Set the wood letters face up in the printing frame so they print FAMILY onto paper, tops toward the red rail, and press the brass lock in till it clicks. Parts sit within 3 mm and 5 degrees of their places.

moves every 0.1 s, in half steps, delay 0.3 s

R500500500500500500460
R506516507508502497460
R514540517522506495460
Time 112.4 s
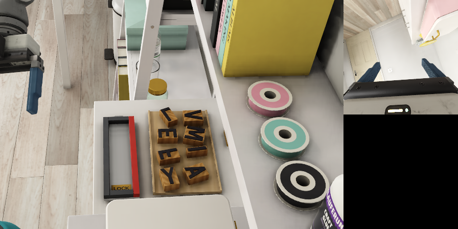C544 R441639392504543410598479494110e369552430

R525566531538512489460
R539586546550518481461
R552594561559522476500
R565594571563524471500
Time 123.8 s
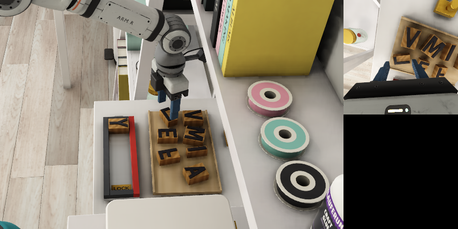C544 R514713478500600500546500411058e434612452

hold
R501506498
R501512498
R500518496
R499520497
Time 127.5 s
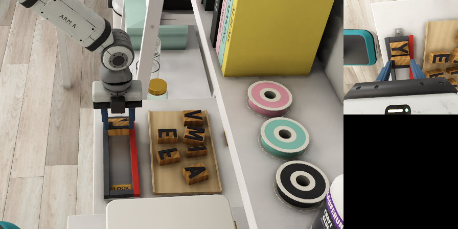C544 R483712459500600500600500510049e416591442

R500518500
R500514500
R499510502
R499506506
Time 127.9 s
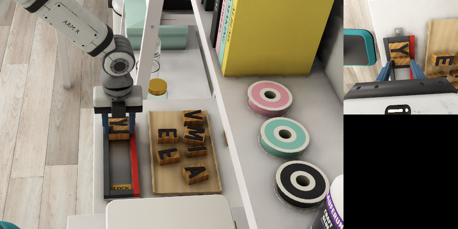C544 R483716459499600500599501510049e418593442

hold
R498500504
hold
hold
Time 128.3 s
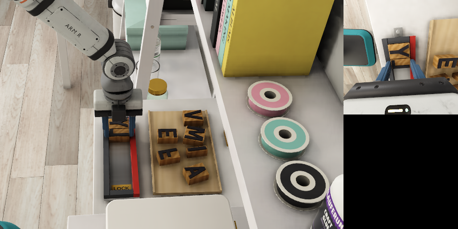C544 R483718459499600500599501510049e419594443

R499500502500500500514
R499500502500500500509
hold
R500500500
R500494500
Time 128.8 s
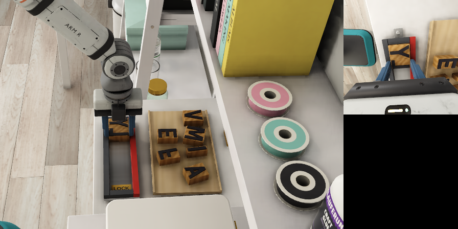C544 R483718459499600500599501510050e419594443

R500482500
R515470496
R544462489500498500500
R579470481500494500500
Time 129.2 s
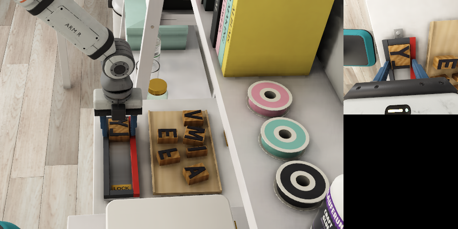C544 R483718459499600500599501510058e419594443

R605484472500492500500
R620496468500492500500
R624500468500492500500
R619502470501492498500
